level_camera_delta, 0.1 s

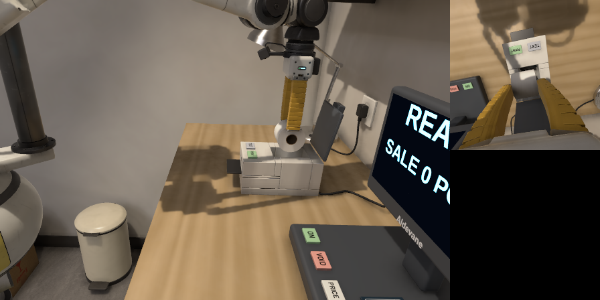R 168 239 706, -1 100 0, 0 0 100, 54. Camera 417, 1 41 91, 100 -3 0

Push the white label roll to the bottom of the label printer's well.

R513507513501500499493
